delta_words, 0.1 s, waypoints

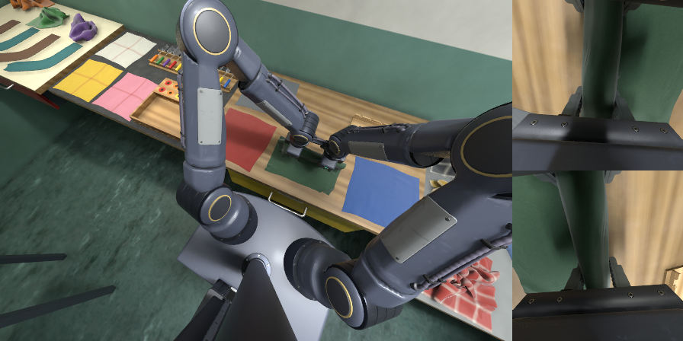R 268 620 317, 10 97 23, 43 -25 87, 37. L 158 619 365, 10 97 23, -43 25 -87, 44. Base. Head 30 66. Camera 1463, 0 92 40, 100 0 0

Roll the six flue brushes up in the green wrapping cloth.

R right 0 close 1 L right 0 B500500500
